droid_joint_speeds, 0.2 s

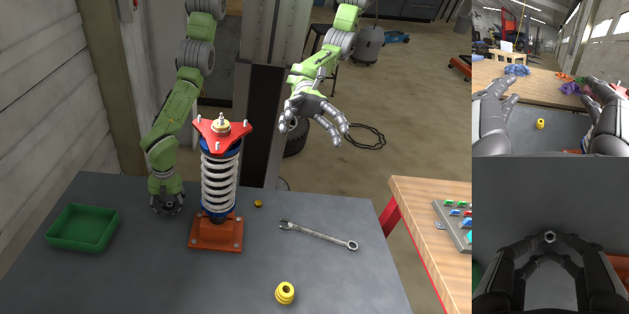R joints 4 23 3 48 154 89 46, 538 -230 15, 0 1 -100, -24 97 1, 16, tips 19 -16 147, 18 16 147, -18 6 144, -18 -7 144. L joints -24 -47 46 94 89 34 -7, 532 129 371, 100 8 -1, 8 -98 17, 109, tips 18 62 146, 18 -62 146, -18 -62 147, -18 62 147. Torso joints 826. Base. Camera 1073 21 726, -75 -8 -65, -16 98 6

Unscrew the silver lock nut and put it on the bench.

[0.00, 0.00, 0.00, 0.00, 0.00, 0.00, 0.00, 0.86, 0.000, -0.014, 0.000, 0.000, 0.009, 0.001, 0.000, 0.012, 0.000, 0.000, -0.012, 0.001, 0.00, 0.00, 0.00, 0.00, 0.00, 0.00, 0.00, 0.14, 0.000, 0.000, 0.000, 0.000, 0.000, 0.000, 0.000, 0.000, 0.000, 0.000, 0.000, 0.000, 0.000, 0.000, 0.000, 0.00]
